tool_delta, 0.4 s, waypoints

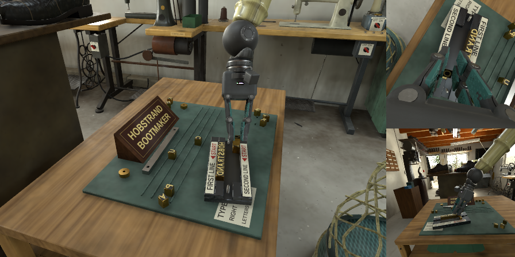R 107 339 557, -3 87 -50, -100 0 7, 17. Base. Camera 432, 0 50 86, 100 0 0

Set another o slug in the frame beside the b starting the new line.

R507502508497501505494 B500500501
